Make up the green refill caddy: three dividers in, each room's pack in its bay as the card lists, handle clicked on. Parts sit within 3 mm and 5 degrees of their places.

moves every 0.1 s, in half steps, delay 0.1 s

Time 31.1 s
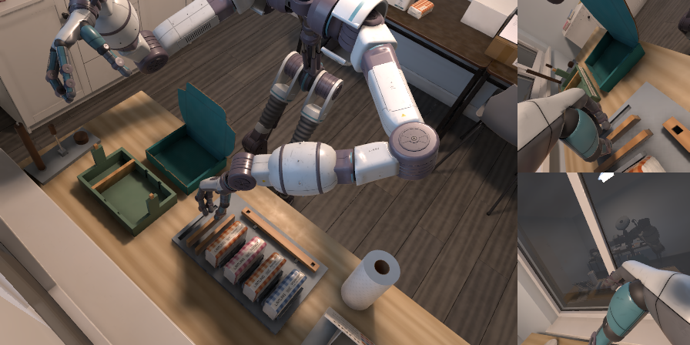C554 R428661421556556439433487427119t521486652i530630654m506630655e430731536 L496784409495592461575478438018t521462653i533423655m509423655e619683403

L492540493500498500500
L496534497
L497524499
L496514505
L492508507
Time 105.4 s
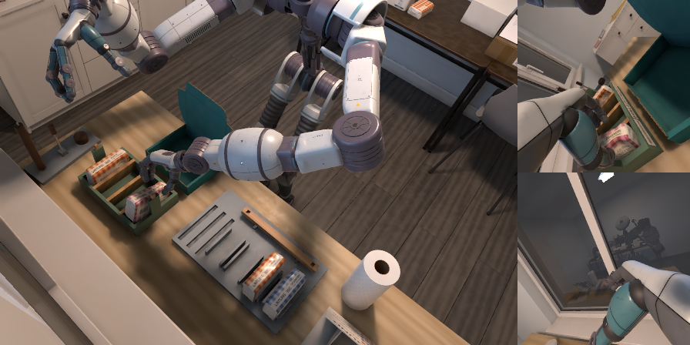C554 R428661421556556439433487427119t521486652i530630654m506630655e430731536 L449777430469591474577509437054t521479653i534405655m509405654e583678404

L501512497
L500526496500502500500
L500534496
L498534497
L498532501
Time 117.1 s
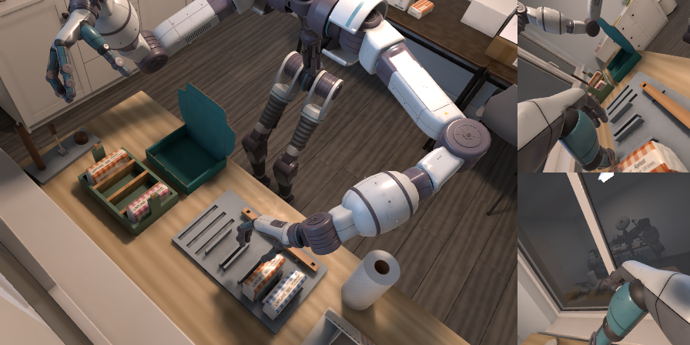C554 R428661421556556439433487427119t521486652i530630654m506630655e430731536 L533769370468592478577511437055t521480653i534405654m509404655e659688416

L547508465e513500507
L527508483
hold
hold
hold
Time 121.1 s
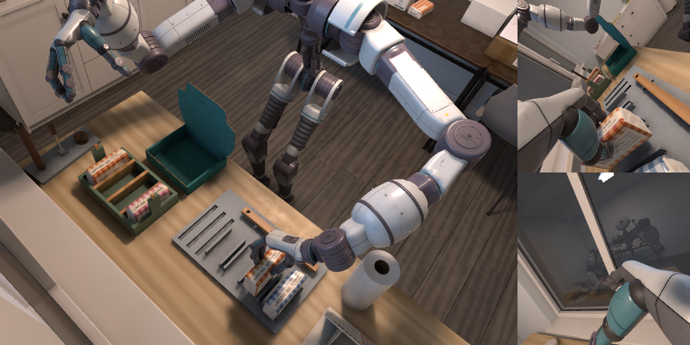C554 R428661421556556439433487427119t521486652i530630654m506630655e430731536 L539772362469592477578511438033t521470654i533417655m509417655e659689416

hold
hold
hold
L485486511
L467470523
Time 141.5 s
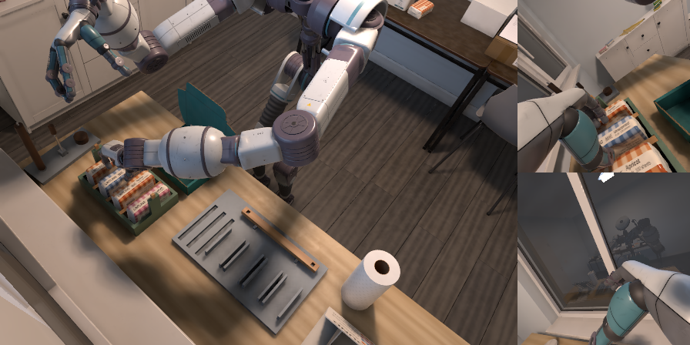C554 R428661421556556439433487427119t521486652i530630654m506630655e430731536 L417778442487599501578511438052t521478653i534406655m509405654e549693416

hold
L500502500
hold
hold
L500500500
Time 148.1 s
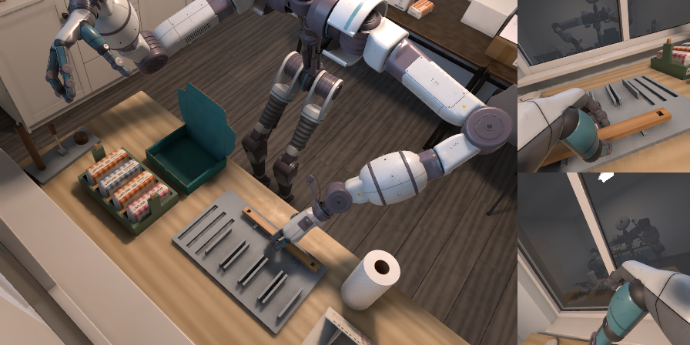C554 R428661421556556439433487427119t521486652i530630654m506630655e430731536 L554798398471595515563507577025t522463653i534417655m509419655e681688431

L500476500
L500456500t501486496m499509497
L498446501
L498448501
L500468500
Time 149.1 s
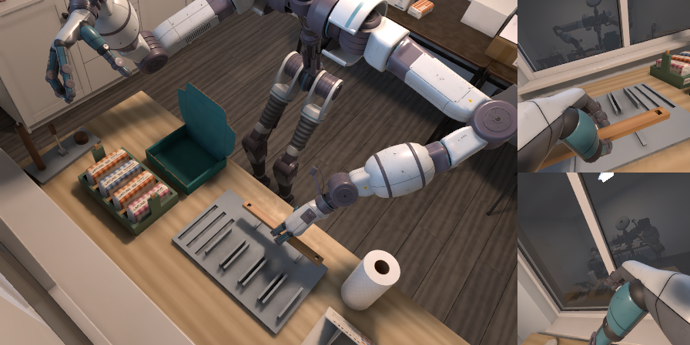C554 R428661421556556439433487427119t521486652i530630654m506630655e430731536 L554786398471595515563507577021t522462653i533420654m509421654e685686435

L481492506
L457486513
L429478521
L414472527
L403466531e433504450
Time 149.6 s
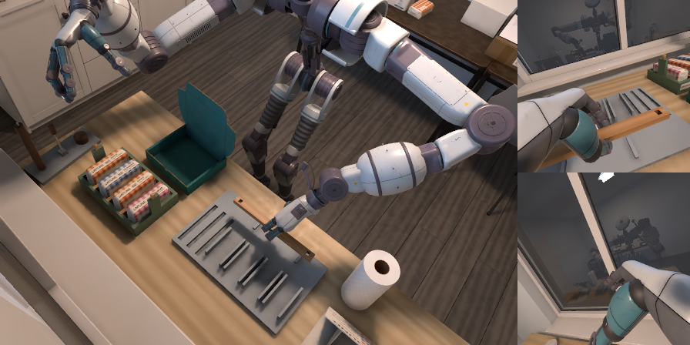C554 R428661421556556439433487427119t521486652i530630654m506630655e430731536 L544783401471594515563507578021t522462653i533420654m509421654e681686431

L400466530e425504448
L399466533e418500447
L399468533500502500500
L398464531
L400466530
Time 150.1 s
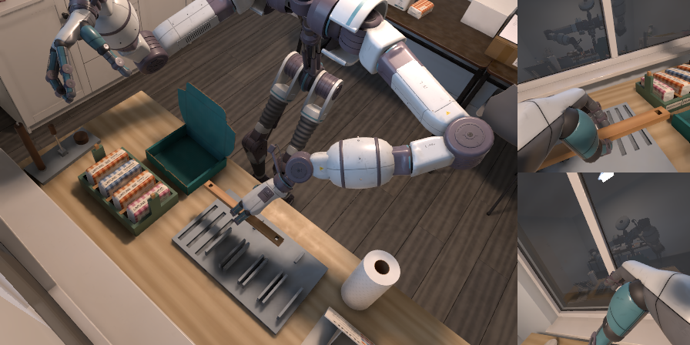C554 R428661421556556439433487427119t521486652i530630654m506630655e430731536 L518775409471594516563507577021t522462653i533420654m509421654e661687417

L401466532t500486496i499507498e402500460
L401466532e400498464
L399466533e397494468
L401468532e396494473
L401468532e398494477
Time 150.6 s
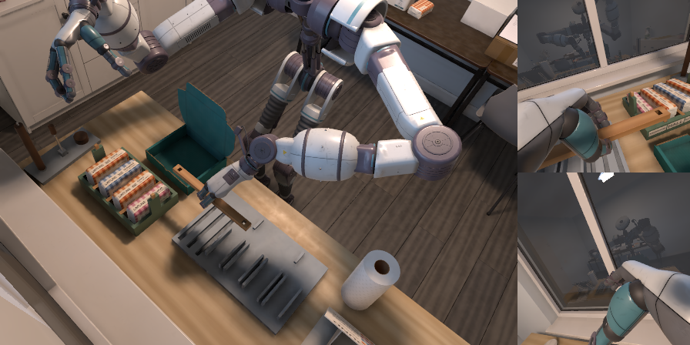C554 R428661421556556439433487427119t521486652i530630654m506630655e430731536 L489766418471594516564506577021t522462653i533420654m509421654e631687406

L400466530e392494482
L398466531e392492487
L399466533e395490492
L399472533e389490498
L398478531e394494502
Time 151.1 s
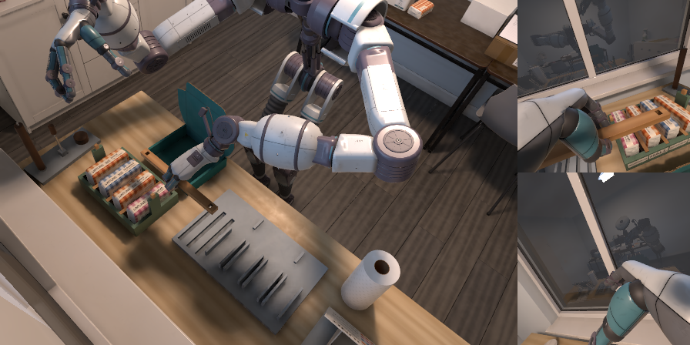C554 R428661421556556439433487427119t521486652i530630654m506630655e430731536 L463757426471594516564506577021t522462653i533420654m509421654e603684402

L397486532e390500508
L395492533e390502513
L395502533e389506518
L397506532e395510524
L400508530e401512528
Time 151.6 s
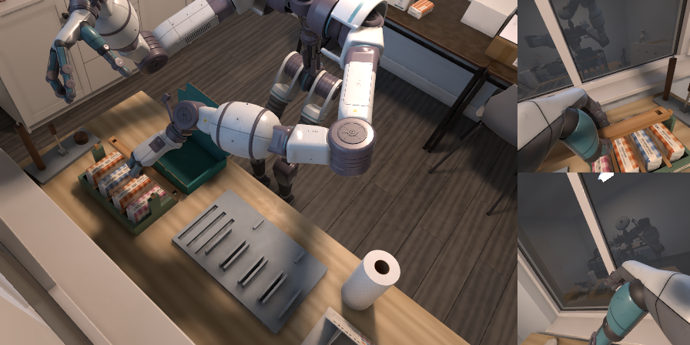C554 R428661421556556439433487427119t521486652i530630654m506630655e430731536 L435756434472595516564506577021t522462653i533420654m509421654e574685406

L413512528e413514528
L442526519500502500500
L472532507
L495526498
hold
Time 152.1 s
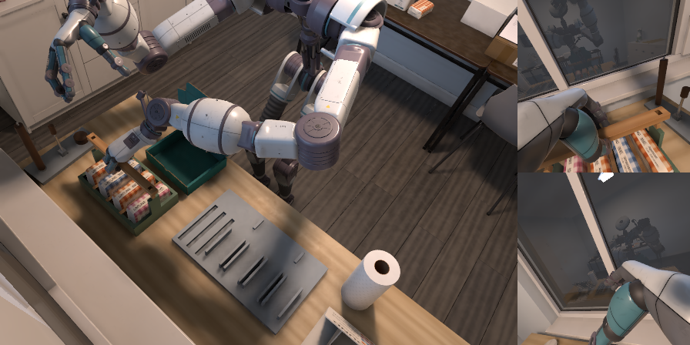C554 R428661421556556439433487427119t521486652i530630654m506630655e430731536 L422762438473595517564505576021t522462653i533420654m509421654e561688410

hold
hold
hold
Lt499486496m500508497
L500500500
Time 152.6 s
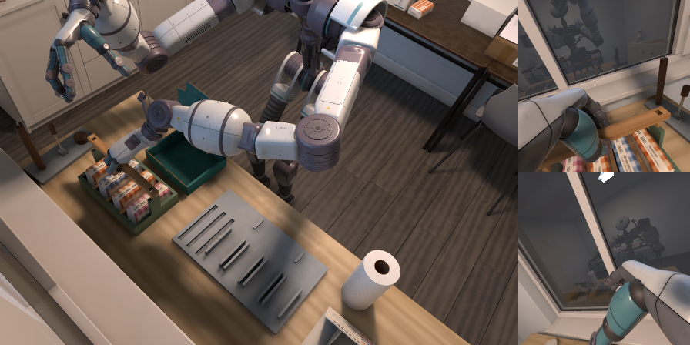C554 R428661421556556439433487427119t521486652i530630654m506630655e430731536 L422762438472595517564506576021t522462653i533420654m509421654e561690410

hold
hold
L500504500500498500500
L501512502
L501516502
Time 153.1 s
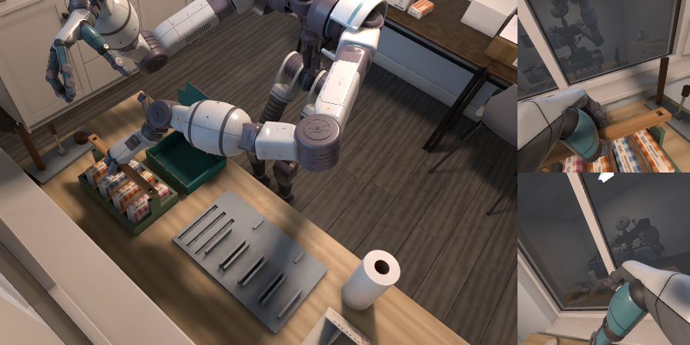C554 R428661421556556439433487427119t521486652i530630654m506630655e430731536 L422763438472594517564506577021t521462653i533421654m509421654e561690410

L501516502501500502500
L500512500
L500510500
hold
L497504499
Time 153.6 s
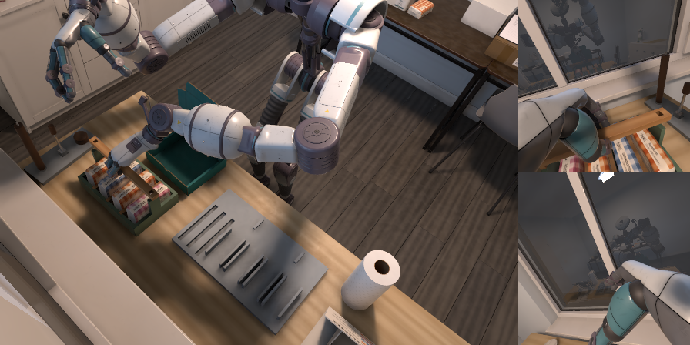C554 R428661421556556439433487427119t521486652i530630654m506630655e430731536 L422766438471594517564506577021t521462653i533421654m509421654e561693411

L499504498
L501504497
L503504498
L503504501e500494500
L502504503
hold
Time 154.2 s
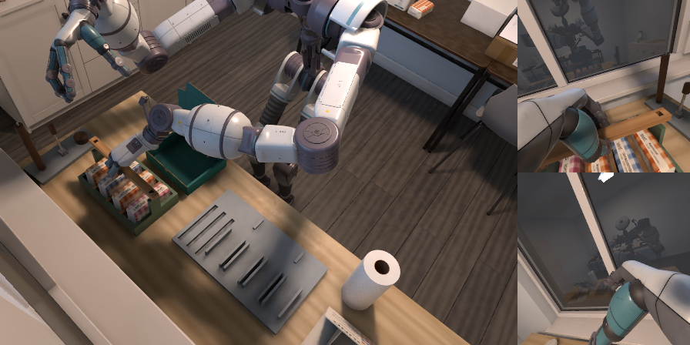C554 R428661421556556439433487427119t521486652i530630654m506630655e430731536 L422766438471594517564506577021t521462653i533421654m509421654e561693411

L499504503
L497504504
L497504502
L496506500
L496506497
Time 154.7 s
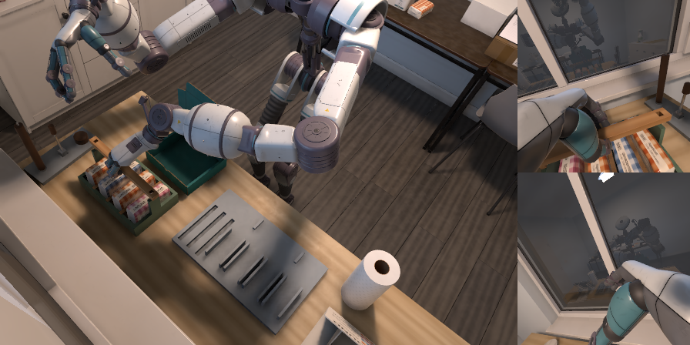C554 R428661421556556439433487427119t521486652i530630654m506630655e430731536 L422766438471594517563506577021t521462653i533421654m509421654e561692411

L498506497
L499508498
L500510500
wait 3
Lt501485496i500505499
hold
hold
L500506500501498497500
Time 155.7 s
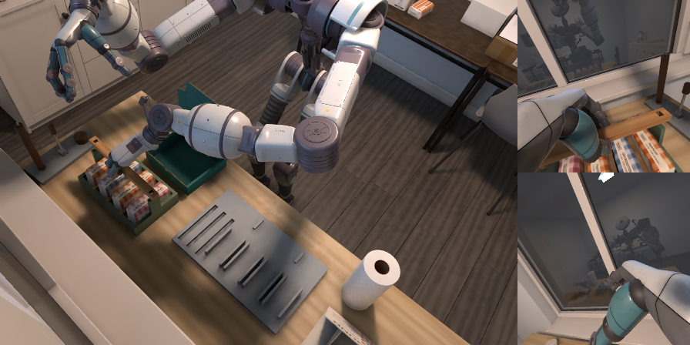C554 R428661421556556439433487427119t521486652i530630654m506630655e430731536 L422766438471594517564506577021t521462653i534421654m509421654e561693411

L498502501503496496500
L498498501
L498496501503498498500
L500496500
L500496500502498499500
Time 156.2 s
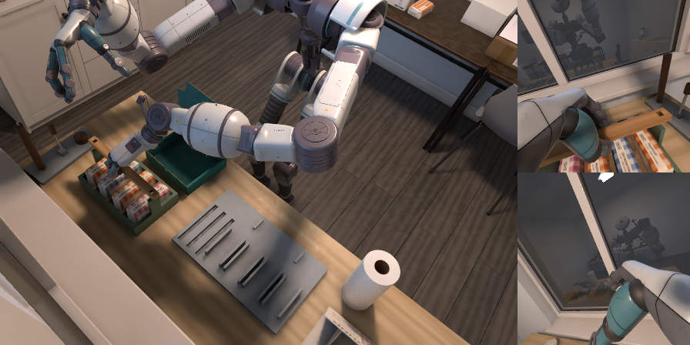C554 R428661421556556439433487427119t521486652i530630654m506630655e430731536 L422766438472594518562503578021t521462653i534421654m509421654e560692411

hold
hold
hold
L500498500497500499500
L500498500497498499500
L501502502497498499500
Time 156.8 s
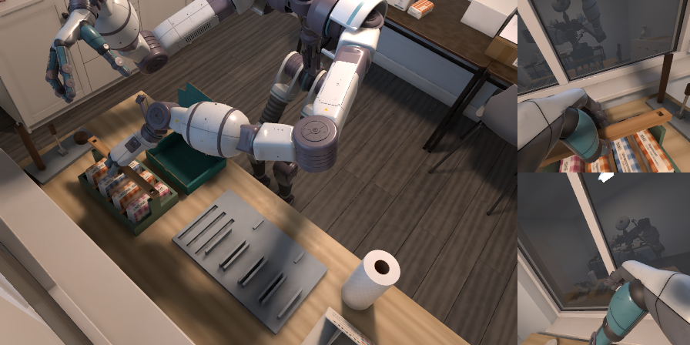C554 R428661421556556439433487427119t521486652i530630654m506630655e430731536 L422765438473595518561503579021t521462653i534421654m509421654e560692411

L500508500
L499506498
L498502497
L501500497
L503500498
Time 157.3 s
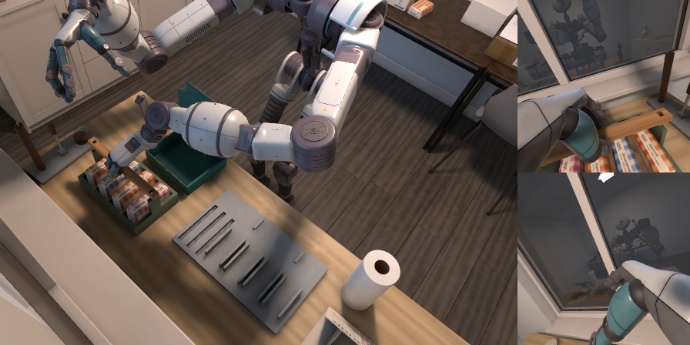C554 R428661421556556439433487427119t521486652i530630654m506630655e430731536 L422766438473595517561504579021t521462653i534421654m509420654e559692411

L504500500
L504500503
L502502503
L500502504t502485496i499506498
L497502504
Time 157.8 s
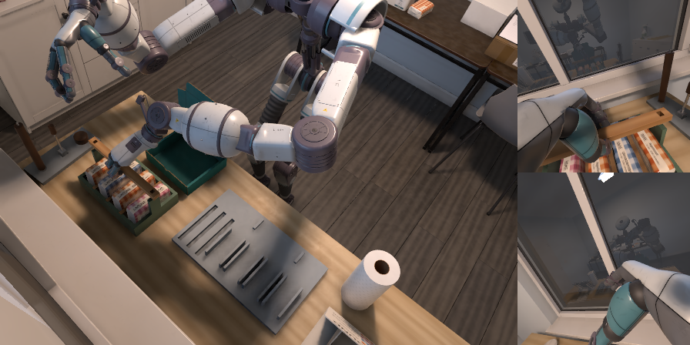C554 R428661421556556439433487427119t521486652i530630654m506630655e430731536 L422766438473595517561504579021t521462653i534421654m509420654e560692411

hold
L497502502e494494501
L497500499
L498498497
hold
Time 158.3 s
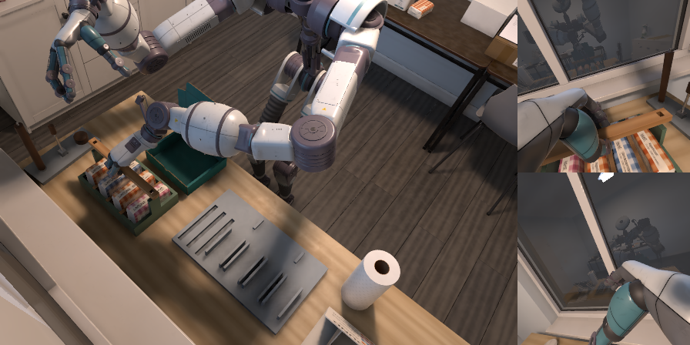C554 R428661421556556439433487427119t521486652i530630654m506630655e430731536 L422767438473595517561504579021t521462653i534421654m509420654e559692411

L502502499
L503504501
hold
hold
hold
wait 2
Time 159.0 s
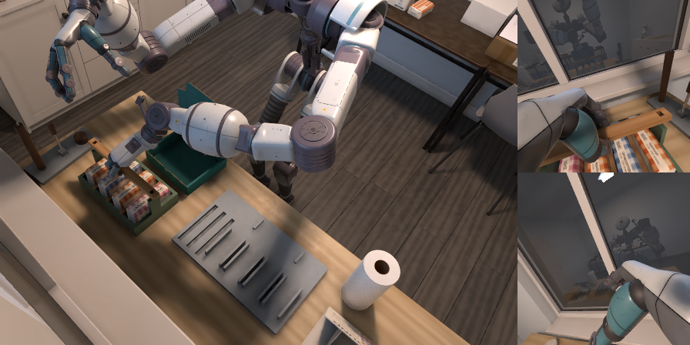C554 R428661421556556439433487427119t521486652i530630654m506630655e430731536 L422767438473595517561504579021t521462653i534421654m509420654e559692411

L501512502
L501522502t502489497i499505499m499507498
Lt501496499i500502499m500502499
L500504500t500501500i500499500m500500499
Lm500499500
Li500499500m500499500
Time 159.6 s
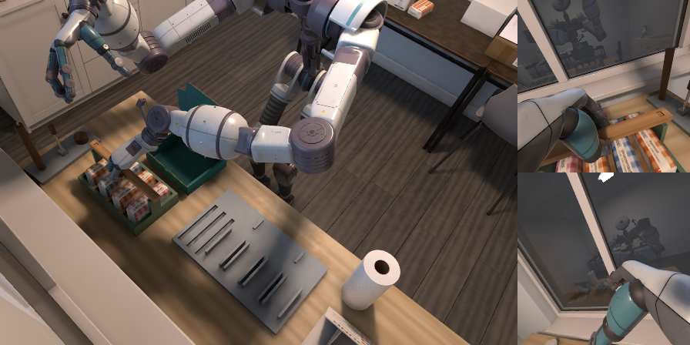C554 R428661421556556439433487427119t521486652i530630654m506630655e430731536 L422770438473595517561504579023t521463653i534420654m509420654e559694412

Lt500501500i500499500m500499500
Lt500503500i500497500m500497500
Lt500505500i500496500m500495500
Lm500497500
Lt500503500
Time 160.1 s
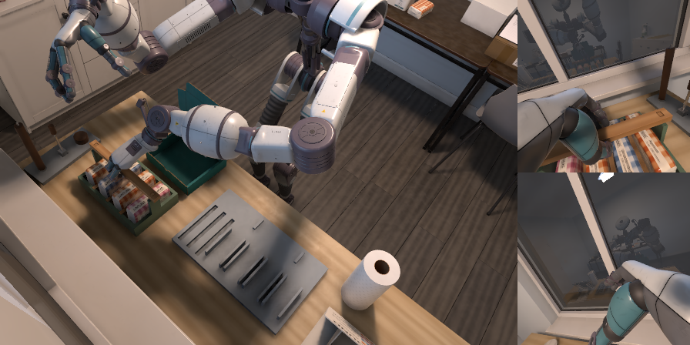C554 R428661421556556439433487427119t521486652i530630654m506630655e430731536 L422770438473595517561504579032t521467653i534416654m509415654e559694412

hold
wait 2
L498496501497502495500
L498490501494502490500
L498486501491502484500
L499486503490502483500e469462510
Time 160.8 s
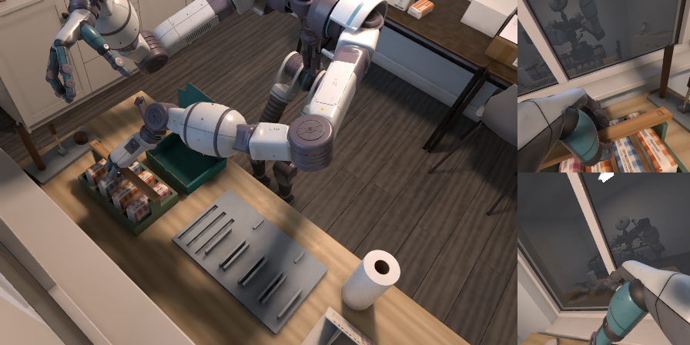C554 R428661421556556439433487427119t521486652i530630654m506630655e430731536 L422769438477596514562503579034t521469653i534415654m509414654e557692412

L497486504490502483500e470462512
L498484501491502484500e468466513
L499486503491502484500
L500486500490502483500
L498486501491504484500
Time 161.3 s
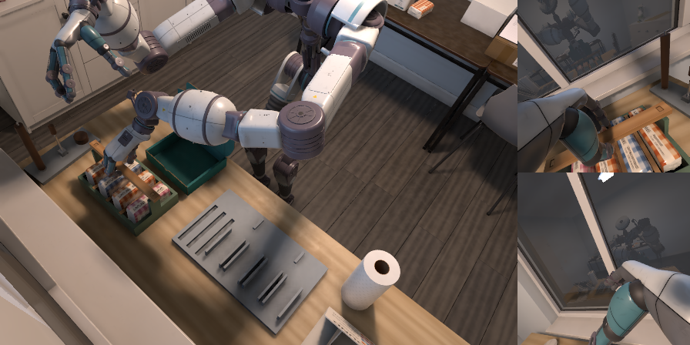C554 R428661421556556439433487427119t521486652i530630654m506630655e430731536 L422765438493600506564499577034t521469653i534415654m509414654e548683416

L498486501492502486500
hold
L499498503498500497500
hold
Lt500498500m500502500
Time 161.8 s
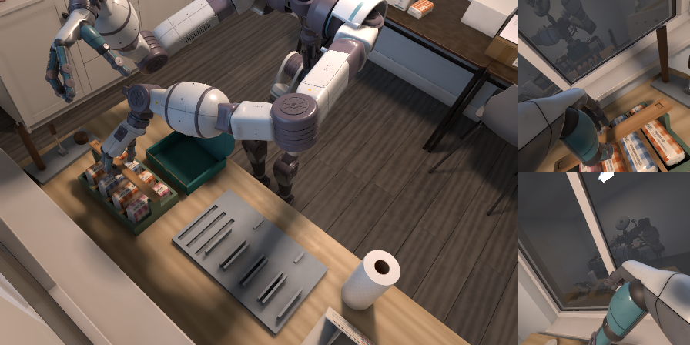C554 R428661421556556439433487427119t521486652i530630654m506630655e430731536 L423764439500600503564498577034t521469653i534415654m509414654e545680418

Lt500495500i500503500m500505500
hold
Lt500496500i500503501m500505500
Lt500497500i500503500m500505500
Lt500497500i500504500m500505500
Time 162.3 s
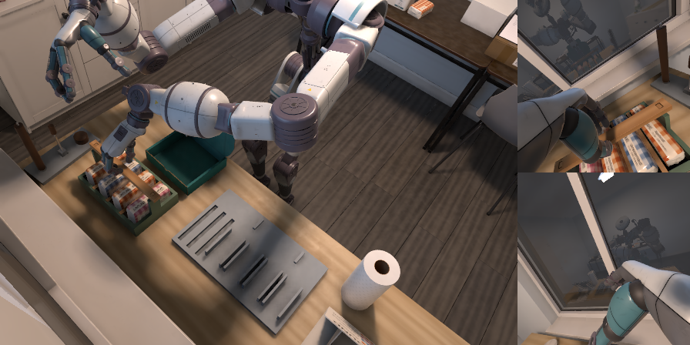C554 R428661421556556439433487427119t521486652i530630654m506630655e430731536 L422764438500600503564498577025t521464653i534418655m509420654e545680418

Lt500497500i500505500m500505500
Lt500496500m500505500
Lt500496500i500504500m500505500
Lt500496500i500505500m500505500
Lt500496500i500505500m500505500
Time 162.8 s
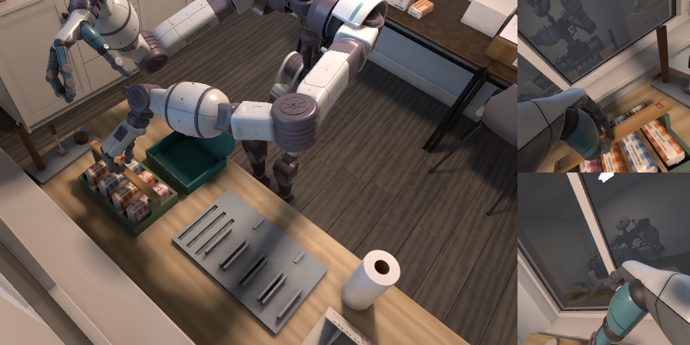C554 R428661421556556439433487427119t521486652i530630654m506630655e430731536 L423764438500600503564498577012t521459653i534424655m509428655e545680418

Lt500496500i500505500m500505500
Lt500496500i500505500m500505500
Lt500496500i500505500
Lt500496500i500505500
Lt500496500i500505500
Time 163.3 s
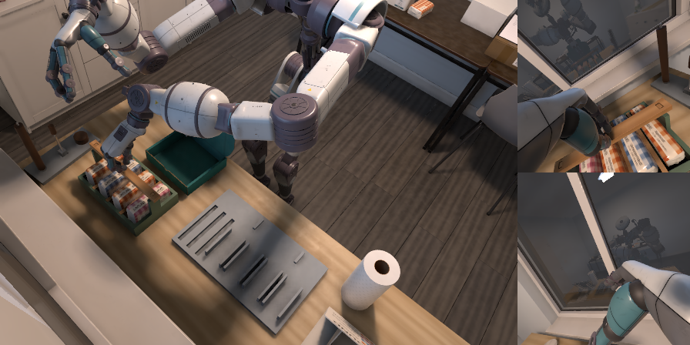C554 R428661421556556439433487427119t521486652i530630654m506630655e430731536 L423764438500600503564498577000t522453653i534432655m509435655e545680418

Li500502500m500501500
L500506500t500496499i499503499m500503499
L500514500t501489496i498506497m499506497
L500520500t502483494i498509497m499508496
L500518500t501490496i499505498m499505497
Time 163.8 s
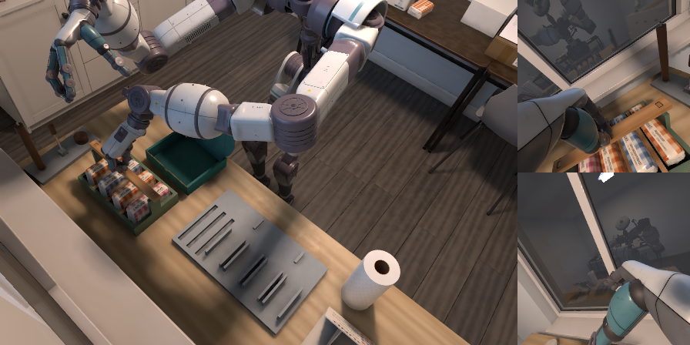C554 R428661421556556439433487427119t521486652i530630654m506630655e430731536 L423765438500600503564498577000t522449653i533437654m509437654e545681418

L500522500t500498499i500501500m500501500
L501528502t500500499i500498500m500499500e497508502
Li501498501
hold
L503514501t500498500
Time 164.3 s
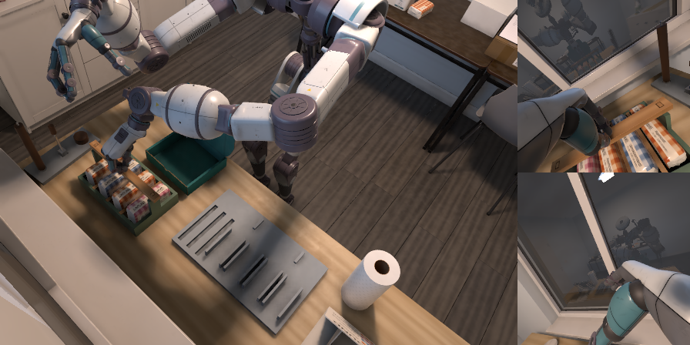C554 R429661421556556439433487427119t521486652i530630654m506630655e430731536 L422766438499600502564499577000t521451652i533439653m509438653e545681418

L501504502
L501494502
L501486502
L500484500t500504500i501494501m500495501
Lt500514501i501486501m500485501
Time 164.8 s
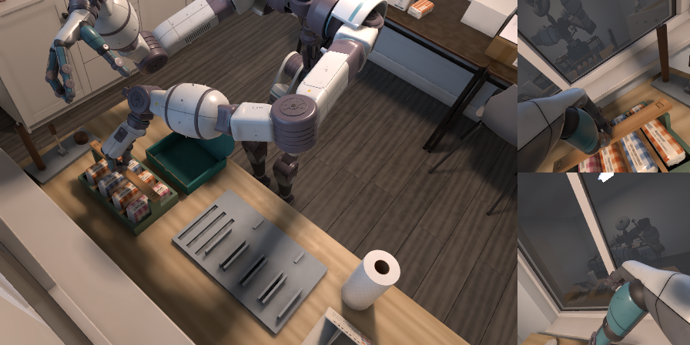C554 R428661421556556439433487427119t521486652i530630654m506630655e430731536 L422764438500600503564498577000t521450653i534436655m509436654e545681417

Lt500520501i500481501m501479502
Lt500517500i500483500m500482500
Li499489499
Lt500503500
hold
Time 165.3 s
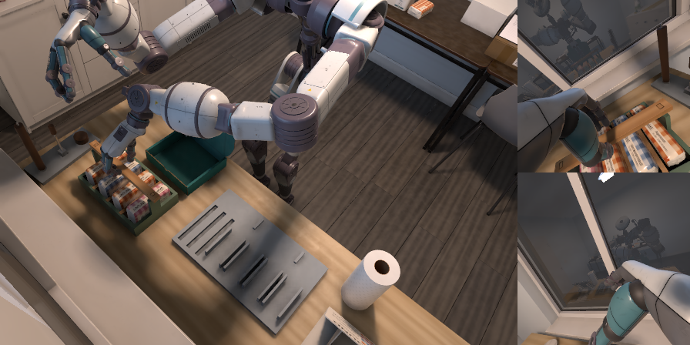C554 R428661421556556439433487427119t521486652i530630654m506630655e430731536 L422764438500600503564498577036t521470653i534415655m509414655e545680417

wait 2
L500502500
L500506500503500505500
L503510501506500510500
L503512498505500513500
L503512501506500515500e525516488
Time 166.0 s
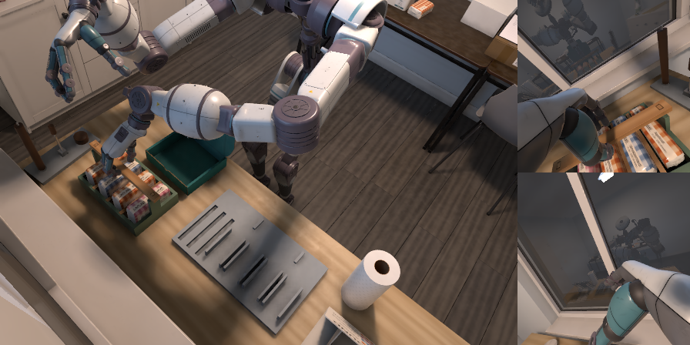C554 R428661421556556439433487427119t521486652i530630654m506630655e430731536 L422764438497600504564499577037t521471654i534413654m509413654e547682416

L502512499506498515500e524516489
L502512499508498514500e525520488
L501516502508500514500e525526488
L502514499508500514500
L502510499506498515500
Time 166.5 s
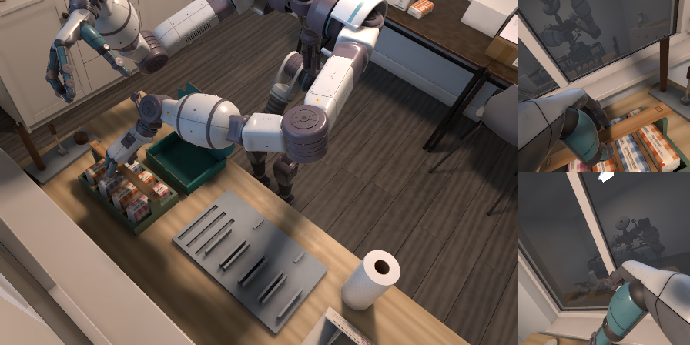C554 R428661421556556439433487427119t521486652i530630654m506630655e430731536 L422768439484598510564503577037t521471654i534413654m509413654e553687414

L502512499506498515500
L503512501508500514500
L503512501507500512500
hold
L500504500502500503500
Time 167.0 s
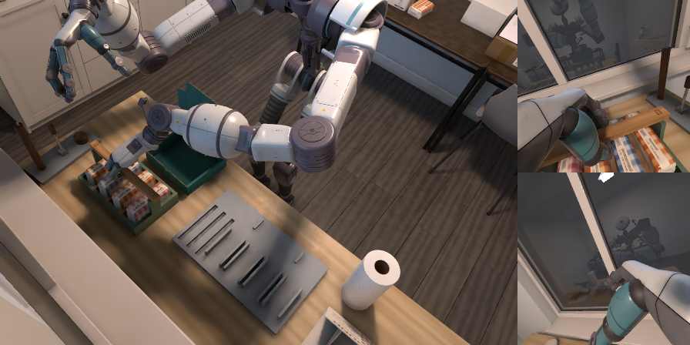C554 R428661421556556439433487427119t521486652i530630654m506630655e430731536 L422770439472595515562506578037t521471654i534413654m509413654e560694411

hold
L500502500t500496500i500501500m500502500
Lt500493500i500504500m500505500
Lt500493500
Lt500494500i500504500m500505500
